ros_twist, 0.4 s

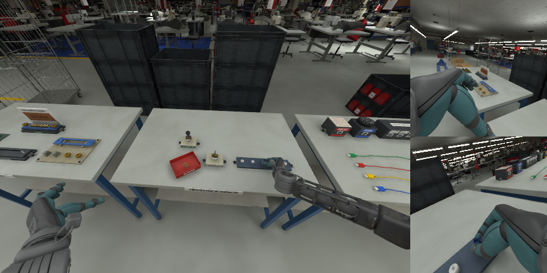R 559 -493 40, 73 14 -67, 19 -98 1, 4, tips 15 33 124, 16 60 126, 7 44 71, -10 40 62. L 509 258 291, 71 -19 -68, -51 -81 -30, 96, tips 15 12 123, 21 -106 124, 4 -106 125, -13 -107 122. Base. Head -19 45. Camera 237 -26 689, 67 -23 -71, -32 -95 0

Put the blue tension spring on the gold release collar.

right_twist: {linear: {x: -0.002, y: 0.002, z: 0.033}, angular: {x: 0.00, y: 0.00, z: 0.00}}
right_gripper: {position: 0.000}
right_thumb: {thumb_x: 0.000, thumb_y: 0.000, thumb_z: 0.000}
right_index: {index_x: 0.000, index_y: 0.000, index_z: 0.000}
right_middle: {middle_x: 0.000, middle_y: 0.000, middle_z: -0.003}
right_ring: {ring_x: 0.000, ring_y: 0.000, ring_z: 0.000}
left_twist: {linear: {x: 0.000, y: 0.000, z: 0.000}, angular: {x: 0.00, y: 0.00, z: 0.00}}
left_gripper: {position: 0.096}
left_thumb: {thumb_x: 0.000, thumb_y: 0.000, thumb_z: 0.000}
left_index: {index_x: 0.000, index_y: 0.000, index_z: 0.000}
left_middle: {middle_x: 0.000, middle_y: 0.000, middle_z: 0.000}
left_ring: {ring_x: 0.000, ring_y: 0.000, ring_z: 0.000}
cmd_vel: {linear: {x: 0.000, y: 0.000}, angular: {z: 0.000}}
head: {pan: 0.00, tilt: 0.00}
